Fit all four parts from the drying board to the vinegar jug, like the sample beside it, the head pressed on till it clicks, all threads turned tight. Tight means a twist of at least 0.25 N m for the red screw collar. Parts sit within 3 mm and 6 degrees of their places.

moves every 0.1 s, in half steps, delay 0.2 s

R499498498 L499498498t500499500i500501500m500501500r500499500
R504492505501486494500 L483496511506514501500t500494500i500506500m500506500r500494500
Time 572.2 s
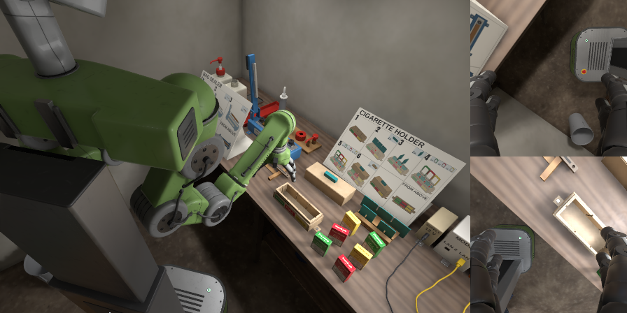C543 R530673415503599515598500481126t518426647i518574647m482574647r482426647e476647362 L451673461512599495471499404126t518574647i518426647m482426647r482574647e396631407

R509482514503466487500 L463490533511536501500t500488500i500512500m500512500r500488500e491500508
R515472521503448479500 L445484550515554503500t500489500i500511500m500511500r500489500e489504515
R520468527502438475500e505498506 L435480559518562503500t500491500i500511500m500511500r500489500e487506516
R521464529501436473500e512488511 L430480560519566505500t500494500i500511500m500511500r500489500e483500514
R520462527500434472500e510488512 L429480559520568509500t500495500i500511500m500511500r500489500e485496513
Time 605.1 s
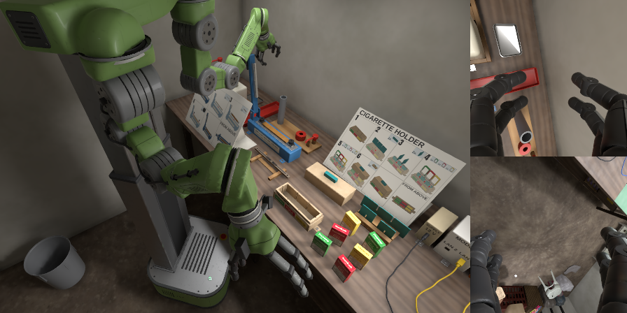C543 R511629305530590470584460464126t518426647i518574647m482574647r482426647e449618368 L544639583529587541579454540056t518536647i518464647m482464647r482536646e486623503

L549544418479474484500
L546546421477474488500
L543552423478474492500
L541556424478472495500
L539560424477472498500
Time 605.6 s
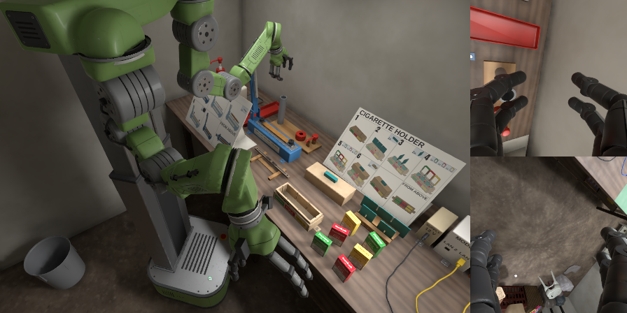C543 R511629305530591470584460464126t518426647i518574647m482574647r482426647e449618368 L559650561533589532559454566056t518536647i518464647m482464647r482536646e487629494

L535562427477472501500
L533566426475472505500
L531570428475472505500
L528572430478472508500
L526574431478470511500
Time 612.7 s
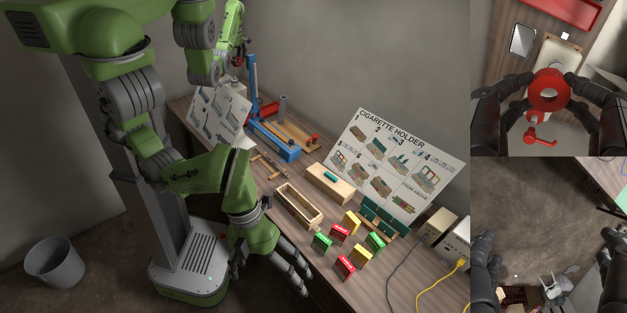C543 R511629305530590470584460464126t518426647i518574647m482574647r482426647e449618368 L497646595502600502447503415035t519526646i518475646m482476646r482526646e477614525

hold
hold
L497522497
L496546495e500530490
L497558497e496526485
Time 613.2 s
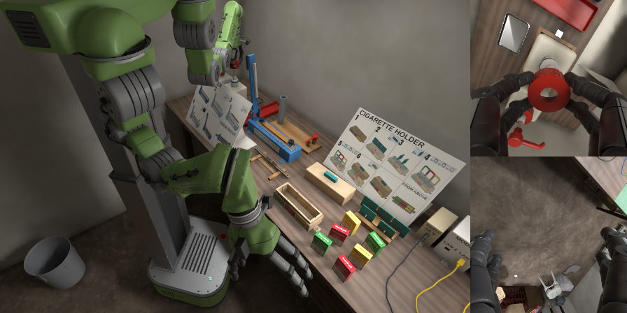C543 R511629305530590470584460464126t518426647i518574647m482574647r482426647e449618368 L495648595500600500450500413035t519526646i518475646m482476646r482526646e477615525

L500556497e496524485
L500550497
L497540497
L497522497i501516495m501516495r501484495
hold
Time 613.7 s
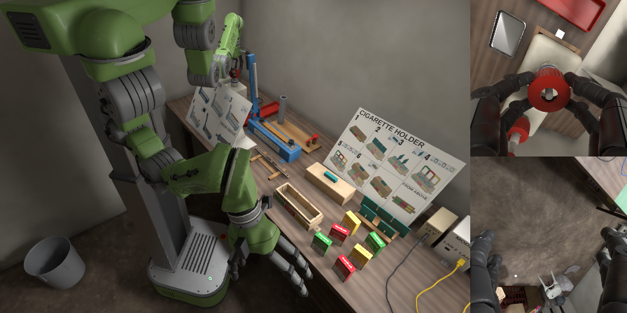C543 R511629305530590470584460464126t518426647i518574647m482574647r482426647e449618368 L495663594500600499450500413035t519526646i518475646m482476646r482526646e477621523

hold
hold
hold
L500506500
L498514501
L497518500
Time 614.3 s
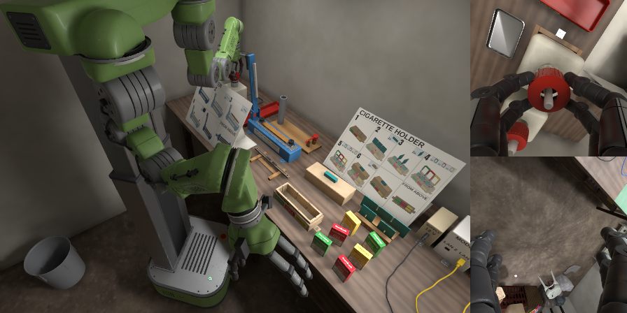C543 R511629305530590470584460464126t518426647i518574647m482574647r482426647e449618368 L495666594500600500450500413035t519526646i518475646m482476646r482526646e477622522

L499516498
L499518498
L499516498500506500500
L497510497500542500500
L497502497502584499500
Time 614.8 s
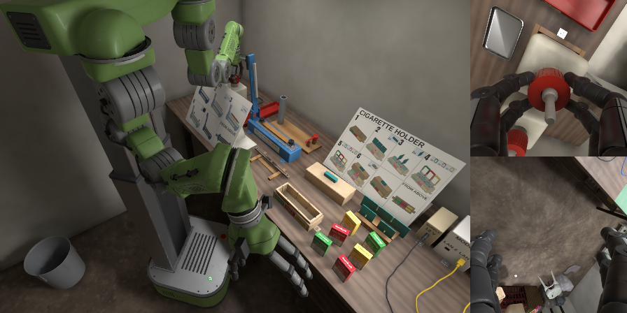C543 R511629305530590470584460464126t518426647i518574647m482574647r482426647e449618368 L495671594500600500449500414034t519526646i518475646m482476646r482526646e476625522

L497504497500604500500
L497504497500606500500
L497502497500606500500
L497502497500608500500
L499504498500608500500
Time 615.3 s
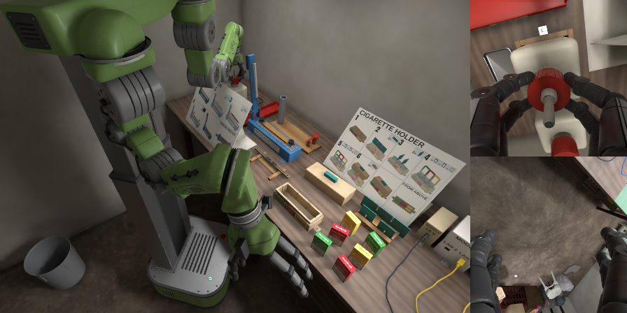C543 R511629305530590470584460464126t518426647i518574647m482574647r482426647e449618368 L495671594500600500401500484034t519525646i518475646m482476646r482525646e476622521

L497502500500606500500
L496502498500606500500
L497502500500608500500
L499502498500608500500
L499502498500606500500
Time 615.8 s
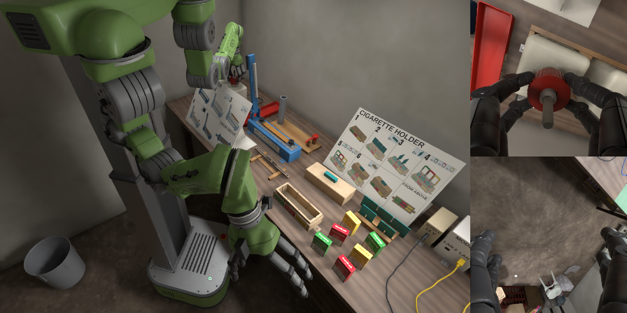C543 R511629305530590470584460464126t518426647i518574647m482574647r482426647e449618368 L495671594500600500432500573034t519525646i518475646m482476646r482525646e476619521

L499502498502604499500
Re500502500 L499502498502606499500i501516495m501516495r501484495e499480496
L499502498500606500500i501516495m501516495r501484495
L499502498500606500500i501516495m501516495r501484495
L499502498500606500500i501516495m501516495r501484495
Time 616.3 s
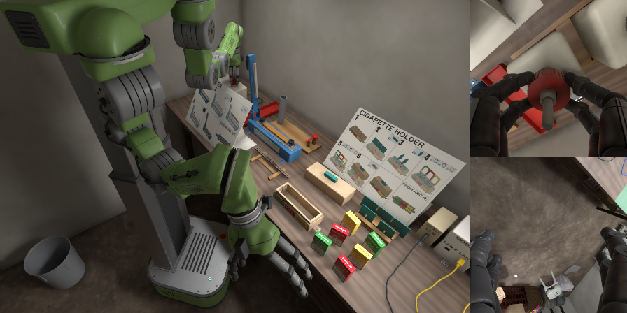C543 R511629305530590470584460464126t518426647i518574647m482574647r482426647e449618368 L495671594500600500523500597034t519525646i518475646m482476646r482525646e476614520

L499502498500606500500i501516495m501516495r501484495
L499502498500606500500i501516495m501516495r501484495
L499502498500606500500i501516495m501516495r501484495
L499502498500606500500i501516495m501516495r501484495
L499502498500606500500i501516495m501516495r501484495
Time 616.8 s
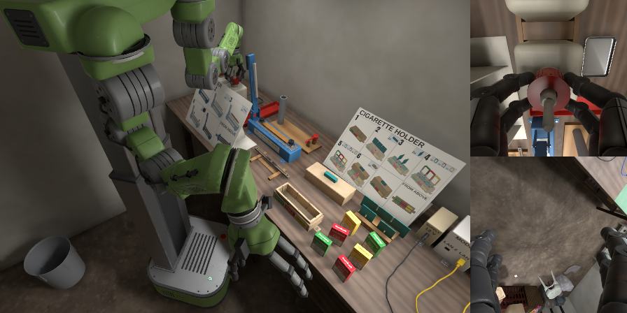C543 R511629305530590470584460464126t518426647i518574647m482574647r482426647e449618368 L495671594500600500594500534034t519525646i518475646m482476646r482525646e476611520

L499502498500606500500i501516495m501516495r501484495
L499502498500598500500i502516495m502516495r502484495
L499502498500562500500i502516495m502516495r502484495
Li502516495m502516495r502484495
Li502516495m502516495r502484495
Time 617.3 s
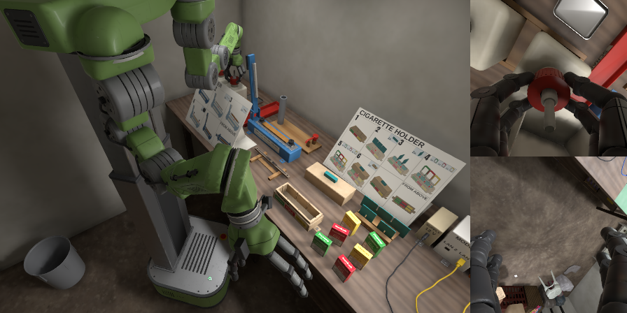C543 R511629305530590470584460464126t518426647i518574647m482574647r482426647e449618368 L495672594500600500588500452034t519525646i518475646m482476646r482525646e476608520

L500502497500500500500i502516495m502516495r502484495
Li502516495m502516495r502484495
Lt499491498i501512497m501512497r501488497
L499502498498498501500t500497499i500504499m500504499r500496499
L499502498498496501500t500501500i500499500m500499500r500501500
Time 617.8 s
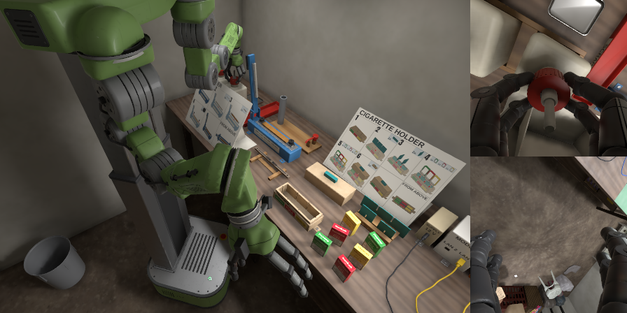C543 R511629305530590470584460464126t518426647i518574647m482574647r482426647e449618368 L495672594500600501587500450035t519525646i518475646m482475646r482525646e476608520

Lt500501500i500499500m500499500r500501500
L499502498500490500500t500502500i500499500m500499500r500502500
L499500498500456500500t500503500i500498500m500499500r500502500
L499498498500420500500t500506500i500495500m500494500r500506500
L499498498502402499500i500494500m500492500r500506500e500510500
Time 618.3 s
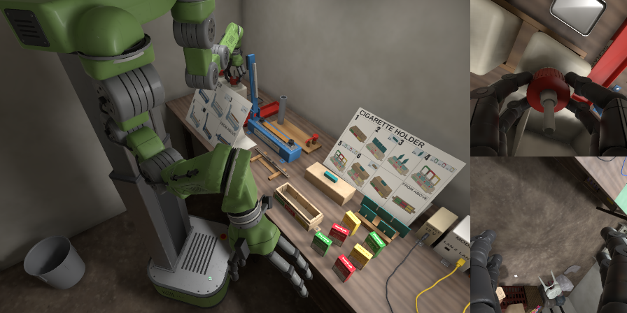C543 R511629305530590470584460464126t518426647i518574647m482574647r482426647e449618368 L495672594500600500593500463040t519528647i518472647m482473647r482528646e476608520

L499498498502398499500m500494500
L499496498500398500500i500498500m500498500
L499498498500396500500
L499498498500396500500
L499498498500396500500
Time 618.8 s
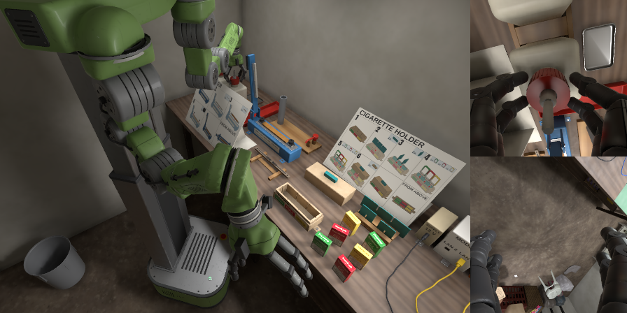C543 R511629305530590470584460464126t518426647i518574647m482574647r482426647e449618368 L495672594500600500585500553050t519533646i518467647m482466647r482534646e476612520

L497498500500398500500
L499500498500398500500
L497500497500396500500
L497498497500396500500
L499498498500398500500
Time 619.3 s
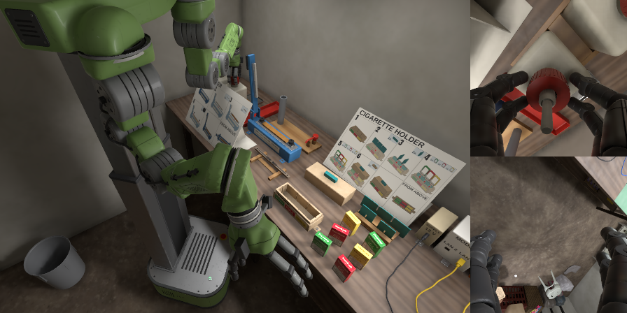C543 R511629305530590470584460464126t518426647i518574647m482574647r482426647e449618368 L495672594500600500505500600050t519533646i518467647m482466647r482534646e476616520

L499498498500398500500
L499498498500396500500
L497498500500396500500
L499498498500398500500
L499498498500398500500
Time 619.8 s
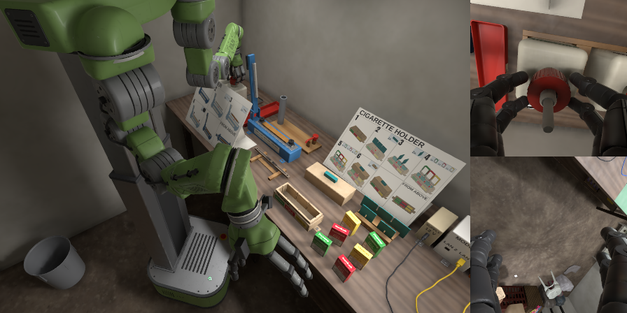C543 R511629305530590470584460464126t518426647i518574647m482574647r482426647e449618368 L495672594500600500421500561050t519533646i518467647m482466647r482534646e476620521

L499500498500396500500
L497500497502396499500e501508502
L499498498502396499500
L499498498500404500500
L499498498500440500500
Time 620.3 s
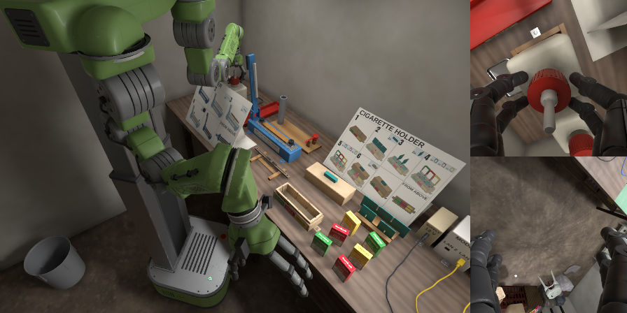C543 R511629305530590470584460464126t518426647i518574647m482574647r482426647e449618368 L495672594500600500405500470050t519533646i518467647m482466647r482534646e476623521

L497498497500478500500
hold
L497498500
hold
Lt500497500i500503500m500503500r500498501
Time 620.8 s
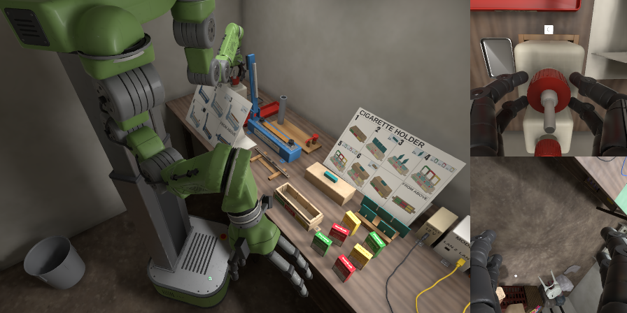C543 R511629305530590470584460464126t518426647i518574647m482574647r482426647e449618368 L495672594500600500416500446050t519533646i518467647m482466647r482534646e476624521

Lt500495500i500505500m500505500r500496501
L499498498500502500500i500505500m500505500
Lt500495500i500505500m500505500r500495500
L497498497502502499500t500495500i500505500m500505500r500494500
L497498497502504499500t499500500i500505500m500505500r500494500
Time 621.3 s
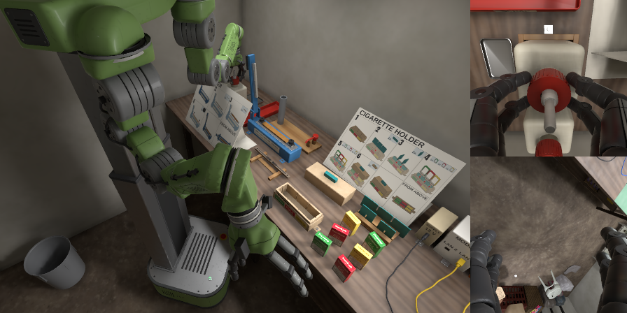C543 R511629305530590470584460464126t518426647i518574647m482574647r482426647e449618368 L495672594499600500415499447040t519528647i518472647m482471647r482530647e476624521

L499498498500510500500t500499500i500501500m500501500r500499500
L499498498500544500500t500495499i500507498m500508498r500493498
L499500498500582500500t500490497i500512496m500512496r500487496
L499500498500604500500t500490497i500513496m500513496r500486496
L499498498500610500500t500490497i500514496m500514496r500485496
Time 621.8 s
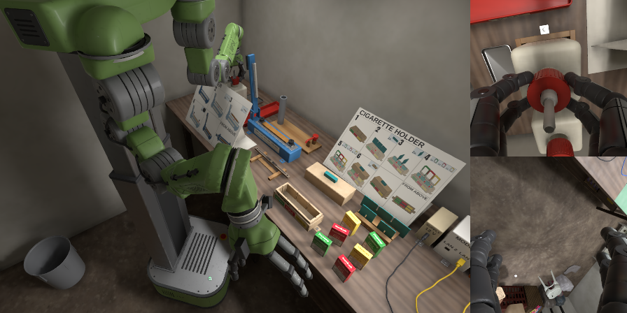C543 R511629305530590470584460464126t518426647i518574647m482574647r482426647e449618368 L495672594500600500403500476035t519526647i518474646m482474646r482527647e476623521

L499498498500612500500t499489497i500515496m500515495r500484495
L499498498500612500500i500516496m500516495r500483495
L499498498500612500500
L499498498500612500500r500484495
L499498498500612500500
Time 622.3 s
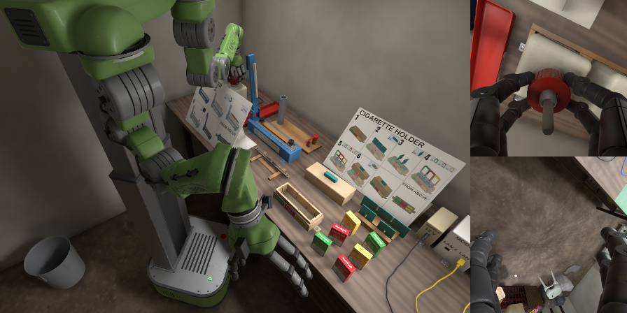C543 R511629305530590470584460464126t518426647i518574647m482574647r482426647e449618368 L495672594500600500430500571034t519525646i518475646m482475646r482526646e476620521

L499498498500612500500
L499498498500612500500
L497498497502612499500
L499498498502612499500
L499498498500612500500
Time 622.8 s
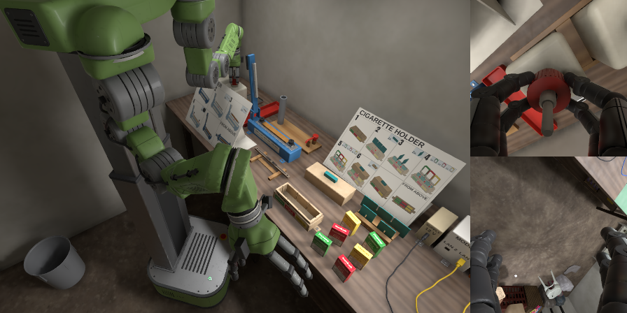C543 R511629305530590470584460464126t518426647i518574647m482574647r482426647e449618368 L495672594500600500526500597034t519525646i518475646m482475646r482526646e476616520

L499498498500612500500
L499498498500612500500
L497498497500612500500
L499498498500612500500
L499498498502612499500
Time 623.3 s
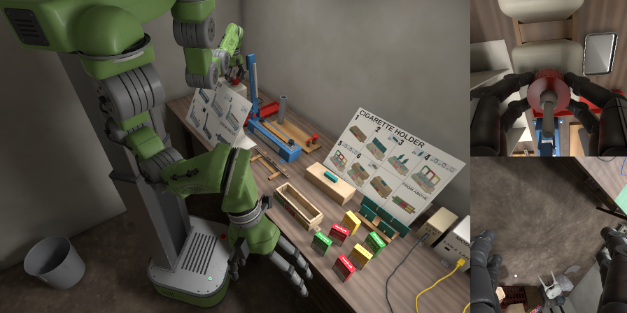C543 R511629305530590470584460464126t518426647i518574647m482574647r482426647e449618368 L495673594499600500596501527034t519525646i518475646m482475646r482526646e476612520

L499496498499612498500
L497496497500612500500
L499498498500604500500
L499498498500566500500
L497496497500524500500
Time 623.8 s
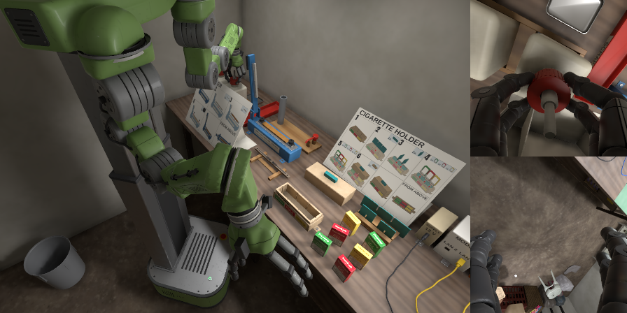C543 R511629306530590470584460464126t518426647i518574647m482574647r482426647e449618368 L495673595500600500574500432034t519525646i518475646m482474646r482526646e476608520

L497496497
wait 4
L497494497
hold
hold
hold
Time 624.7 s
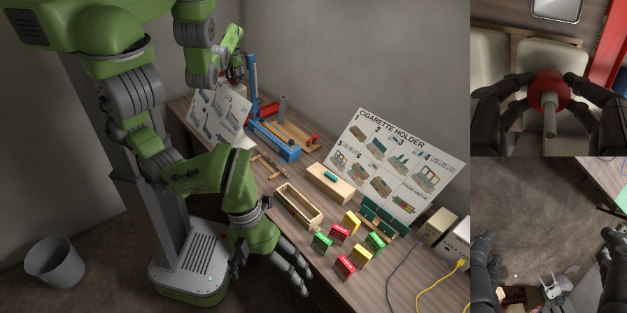C543 R511629305530590470584460464126t518426647i518574647m482574647r482426647e449618368 L495672594500600500566500425034t519525646i518475646m482475646r482526646e476608520

Lt500494498i500508498m500508498r500492498
Lt500501500i500501500m500501500r500499500
L499498498500498500500i500499500m500499500r500501500
L499498498500490500500t500501500i500499500m500499500r500501500
L499496498500454500500t500502500i500498500m500498500r500502500
L497496497500416500500t500503500i500498500m500498500r500502500
L497498497500394500500t500506500i500493500m500494500r500506500
L499500498502390499500i500494500m500495500r500505500
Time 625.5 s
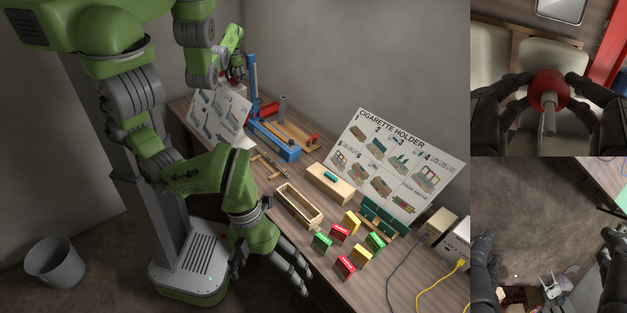C543 R511629305530590470584460464126t518426647i518574647m482574647r482426647e449618368 L495672594499600500582500442040t519528646i518472647m482472647r482529647e476609520

L499500498502388499500t499503500i500496500r500503500
L497498497500388500500
L499498498500388500500
L499498498500388500500
L499498498500390500500
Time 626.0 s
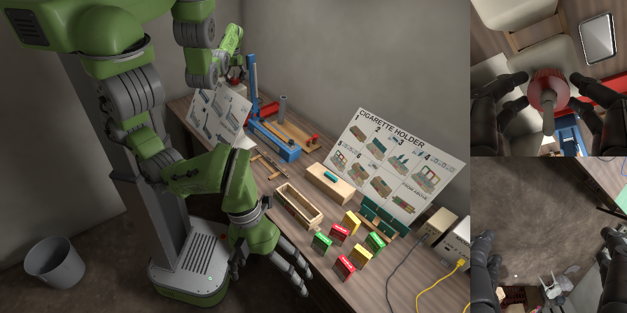C543 R511629305530590470584460464126t518426647i518574647m482574647r482426647e449618368 L495672594500600500592500540050t518533646i518467647m482467647r482533647e476614520

L499498498500390500500
L497500497500388500500e500510500
L499498498500388500500
L499498498500388500500
L499498498502388499500
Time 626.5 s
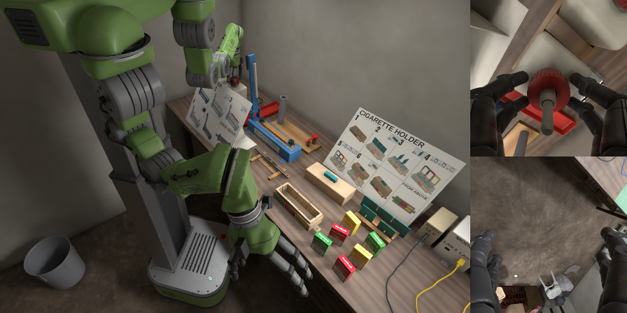C543 R511629305530590470584460464126t518426647i518574647m482574647r482426647e449618368 L495672594500600500512500599050t518533646i518467647m482467647r482533647e476618520

L496500498500390500500
L497498497500390500500
L499498498500388500500
L499498498500388500500
L499498498500388500500
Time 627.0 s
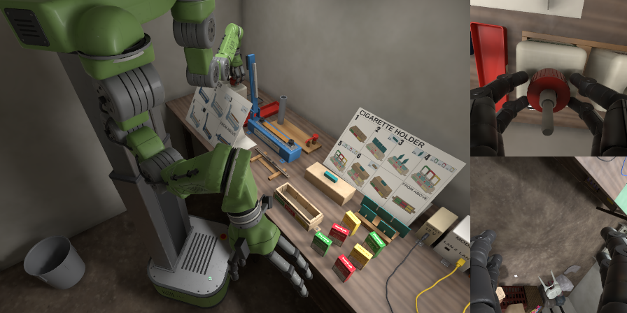C543 R511629305530590470584460464126t518426647i518574647m482574647r482426647e449618368 L495672594500600500421500561050t518533646i518467647m482467647r482533647e476622521

L497498500500390500500
L499498498502390499500
L499498498502396499500
L499498498500434500500
L497498500499476498500
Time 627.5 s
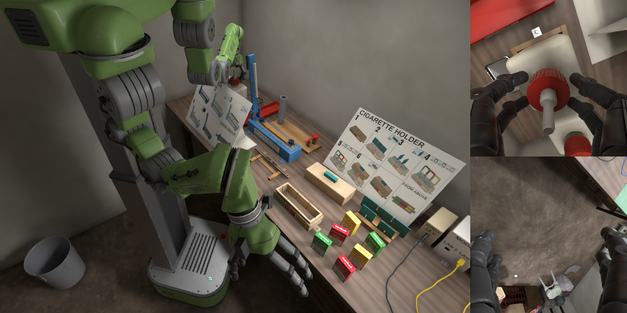C543 R511629305530590470584460464126t518426647i518574647m482574647r482426647e449618368 L495672594500600500407500464050t518533646i518467647m482467647r482533647e476626521

hold
hold
hold
hold
hold
L499500498
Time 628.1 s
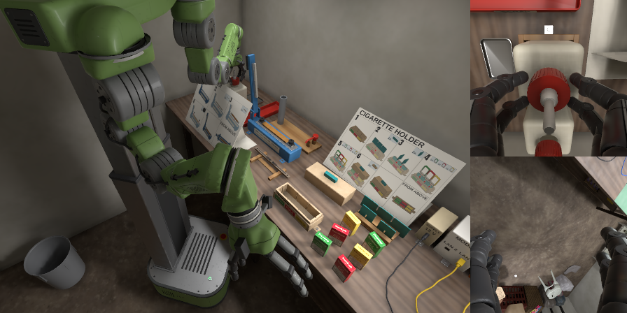C543 R511629305530590470584460464126t518426647i518574647m482574647r482426647e449618368 L495672594500600500416500446050t518533646i518467647m482467647r482533647e476626522

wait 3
Lt500495500i500505500m500505500r500495500
hold
L497498497500502500500t500495500i500505500m500505500r500495500
Lt500495500i500505500m500505500r500495500
L499498498500504500500t500495500i500505500m500505500r500495500
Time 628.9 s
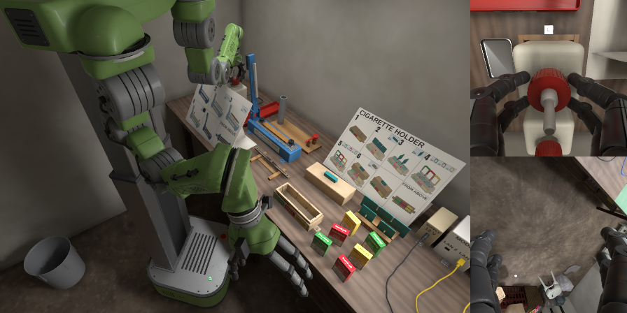C543 R511629305530590470584460464126t518426647i518574647m482574647r482426647e449618368 L495673594500600500415500447042t518529647i518471647m482470647r482529647e476626522

L499498498500510500500t501500500i500505500m500505500r500495500
L499498498500544500500t500497499i500505499m500504499r500495499
L499500498500582500500t500493498i500511497m500510497r500489497
L499500498502604499500t500488497i500516495m500515495r500483495
L497498497502610499500t500488496i500517494m500516495r500482494
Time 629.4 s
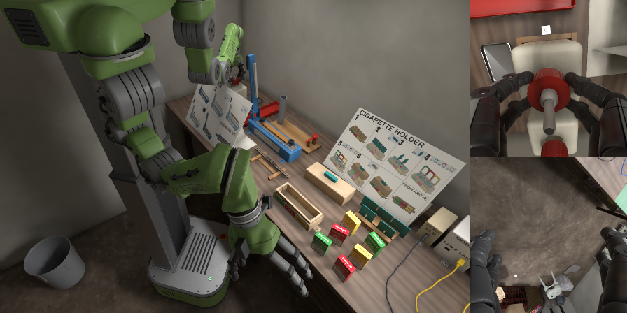C543 R511629305530590470584460464126t518426647i518574647m482574647r482426647e449618368 L495672594500600500405500468037t519527647i518474647m482474647r482527647e476625522

L497498497500610500500
L499498498501610502500
L499498498500610500500
L499498498500610500500
L497498497500612500500
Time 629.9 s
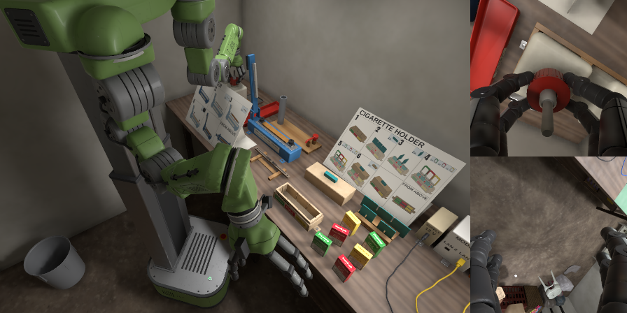C543 R511629305530590470584460464126t518426647i518574647m482574647r482426647e449618368 L495673594500600500422500563034t519525646i518475646m482475646r482525646e476622521

L497498497502612499500
L497498497502610499500
L499498498500610500500
L499498498500610500500
L499498498500612500500
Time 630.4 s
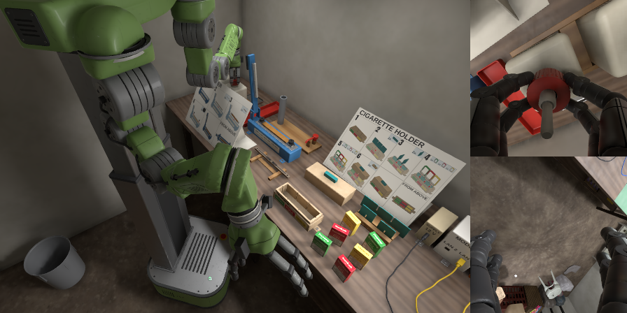C543 R511629305530590470584460464126t518426647i518574647m482574647r482426647e449618368 L495673594500600500514500599034t519525646i518475646m482475646r482525646e476619520

L497496497500612500500
L497496497502610499500
L497496497502610499500
L499498498500610500500
L499498498500610500500
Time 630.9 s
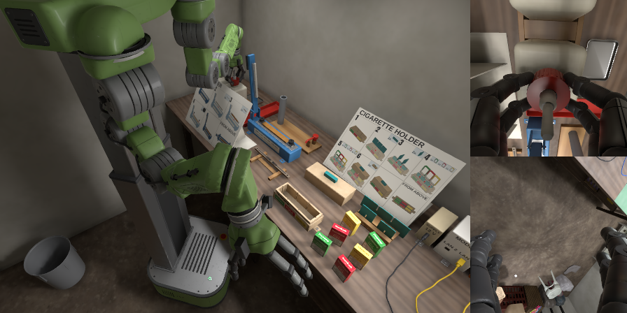C543 R511629306530590470584460464126t518426647i518574647m482574647r482426647e449618368 L495673594500600500592500539034t519525646i518475646m482475646r482525646e476615520

L499498498500604500500
L499496498502566499500
L499496498502526499500
hold
Lt497491498i501518495m501513496r501483495
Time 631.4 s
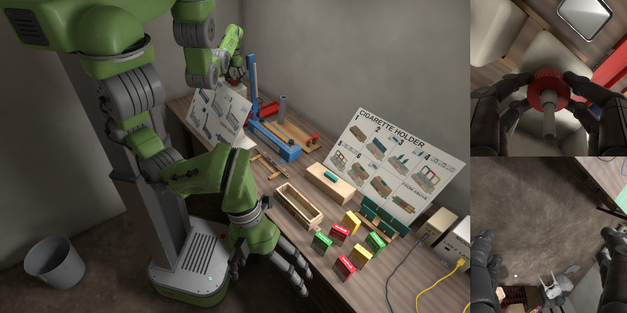C543 R511629305530590470584460464126t518426647i518574647m482574647r482426647e449618368 L495673594500600500593500463034t521524646i518474646m482476646r482525646e476613520

Li501518495m501513496r501483495
Li501518495m501513496r501484495
Lt499495499i501509498m501507498r501492498
L499496498t500500499i500501500m500501500r500499500
Lt500501500i500499500m500499500r500501500
L499496498t500502500i500499500m500498500r500501500
Lt500502500i500499500m500498500r500502500
Lt500502500i500498500m500498500r500502500
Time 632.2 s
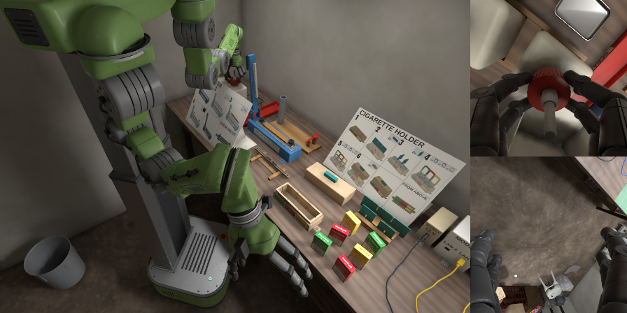C543 R511629305530590470584460464126t518426647i518574647m482574647r482426647e449618368 L495673594500600500592500462038t521526646i518472647m482474647r482527647e476612520

Lt499509500i500492500m500491500r500509500
Lt498508500m500489500
Li500495500m500493500
hold
L499498498t499501500r500501500
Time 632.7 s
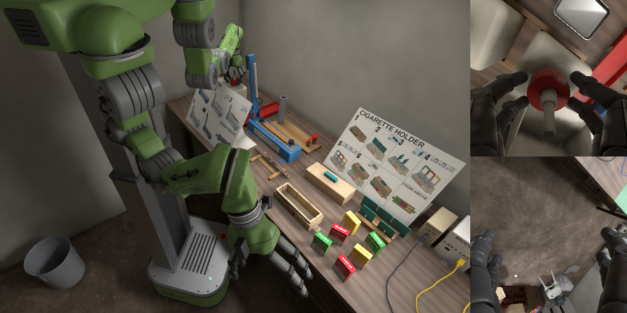C543 R511629305530590470584460464126t518426647i518574647m482574647r482426647e449618368 L495673594500600500592500461054t519535646i518465647m482464647r482535647e476612520

L499486498
L499454498
L500424497502500499500
L505404493510500497500
L517400489518502493500
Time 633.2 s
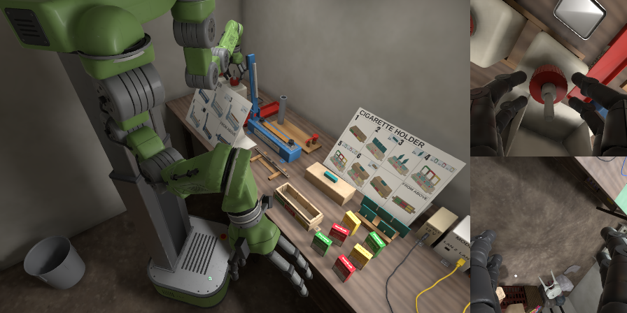C543 R511629306530590470584460464126t518426647i518574647m482574647r482426647e449618368 L495664594500600501592500461055t519536646i518465647m482464647r482536647e476609520

L539404481522502489500
L561416476523502487500
L575432472521502485500
L584446470519502485500
Re500498500 L590458467516502484500e520526481
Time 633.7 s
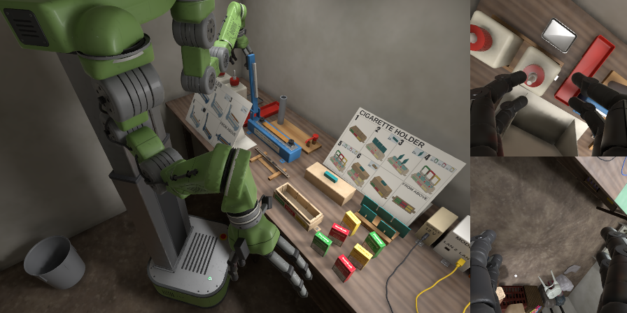C543 R511629305530590470584460464126t518426647i518574647m482574647r482426647e449618368 L508641590510597521591499460055t518536646i518464647m482464647r482536647e477607510

L593464468514504483500
L594474464513504484500
L593480459513504484500
L591492453510506484500
L589506447507506486500
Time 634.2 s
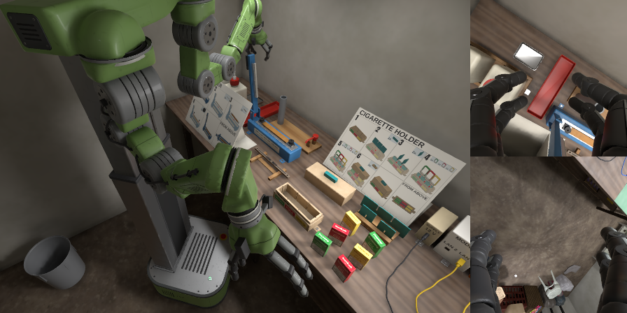C543 R511629305530590470584460464126t518426647i518574647m482574647r482426647e449618368 L534632581524591533590492456055t518536646i518464647m482464647r482536647e483613504

L585518443505506488500
L578530441503506487500
L571542439500506490500
L564552437496508493500
L559556436496508495500
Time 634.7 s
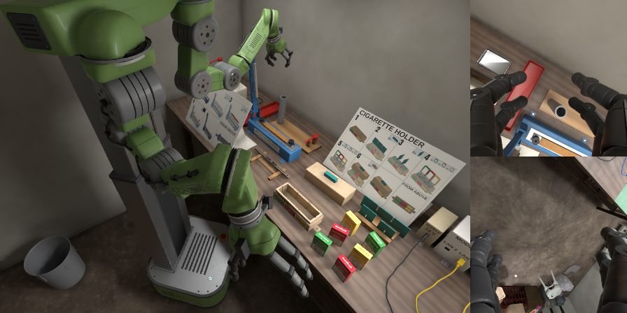C543 R511629305530590470584460464126t518426647i518574647m482574647r482426647e449618368 L557639566535587535586485452055t518536646i518464647m482464647r482536647e487620497

L555558434496508498500
L552558431496506498500
L551558430497506500500
L550558428497508503500
L548558426497508505500
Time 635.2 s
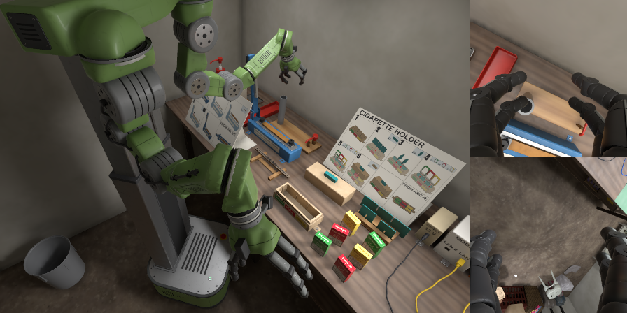C543 R511629305530590470584460464126t518426647i518574647m482574647r482426647e449618368 L573655548538588530583483447055t518536646i518464647m482464647r482536647e488626490

L544560425498506507500
L544558425501506507500
L541560424500508510500
L541558424500508510500
L541560424500506510500
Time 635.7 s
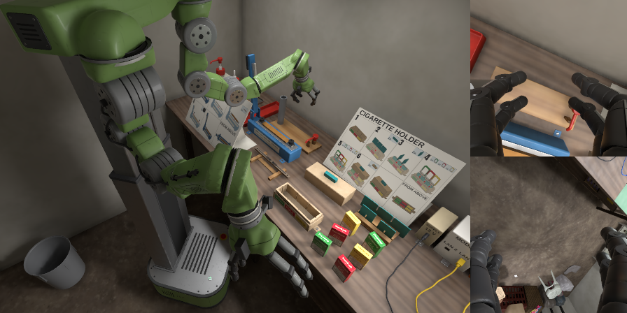C543 R511629305530590470584460464126t518426647i518574647m482574647r482426647e449618368 L586671528532591527581489442055t518536646i518464647m482464647r482536647e494629485

L540562426499506511500
L536564431499506511500
L530560442500506510500
L519550461501506507500
L511534478501504504500
